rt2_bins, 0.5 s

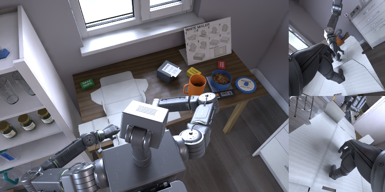R 426 -87 1, 1 0 -100, 19 98 0, 28, tips 12 11 90, 13 67 91, 6 36 62, -9 33 55, -18 33 50. L 370 54 72, 12 -47 -88, -21 85 -48, 29, tips 13 -10 91, 13 -68 91, 5 -36 62, -8 -34 56, -18 -33 50. Base. Camera -223 55 1261, 55 -15 -82, -31 -95 -3

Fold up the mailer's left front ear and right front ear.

0 128 128 128 128 128 128 158 128 128 128 128 129 128 128 128 128 128 128 128 128 128 128 128 119 91 127 126 128 166 128 128 128 128 128 128 128 128 128 128 128 128 128 128 128 128 128 128
